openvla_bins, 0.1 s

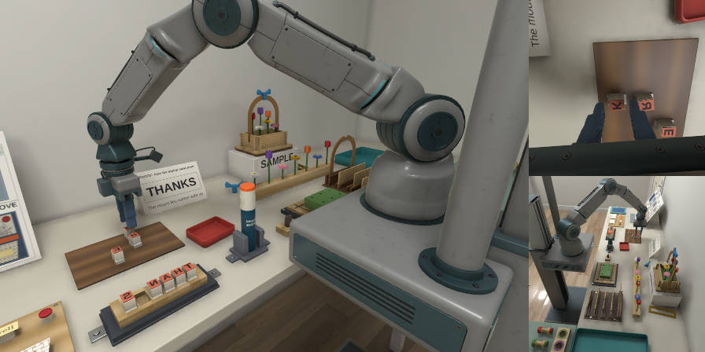R -329 105 677, 0 94 34, 70 25 -67, 32. Base. Camera 385, 0 -94 -34

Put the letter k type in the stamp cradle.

127 130 128 128 128 128 75 128 128 128
